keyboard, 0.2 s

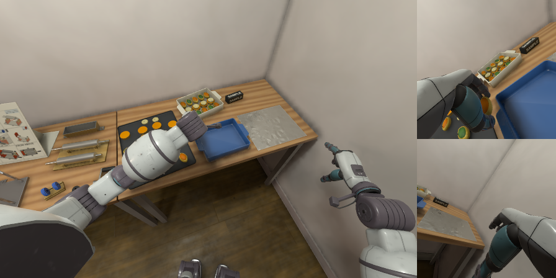R 480 583 317, 9 83 55, 14 -56 82, 86, tips 21 -14 152, 22 130 153, 9 54 93. L -77 619 506, -4 99 12, 29 13 -95, 47, tips 21 -24 153, 34 -91 155, 9 -92 154. Base. Head 9 53. Camera 1519, 0 80 60, 100 0 0

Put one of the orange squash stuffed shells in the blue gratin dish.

L> d33 f8 w4 i2 q3 j1 x15
